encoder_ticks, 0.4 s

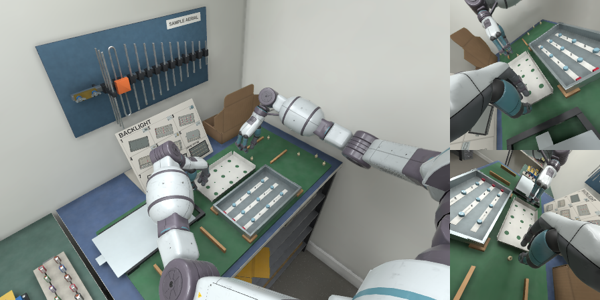R joints 58 36 -28 63 81 -88 -73, 774 -352 935, 1 0 -100, 18 98 1, 19, tips 21 38 154, 30 77 154, 6 78 155. L joints 65 13 -47 63 76 -78 -59, 778 -36 921, 0 -1 -100, 1 100 -1, 19, tips 22 -38 154, 30 -77 155, 6 -78 155. Torso joints 550. Base. Camera 162 448 1783, 52 -54 -65, -71 -70 1
2709,2456,1726,2762,2967,1047,1214,19,21,38,154,30,77,154,6,78,155,2788,2201,1510,2766,2909,1160,1378,19,22,-38,154,30,-77,155,6,-78,155,550,0,0,2048

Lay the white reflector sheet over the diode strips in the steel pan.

2738,2425,1696,2712,2972,999,1116,18,21,39,153,30,76,154,6,77,154,2787,2202,1510,2769,2908,1161,1380,19,22,-38,154,30,-77,154,6,-77,154,550,0,0,2048
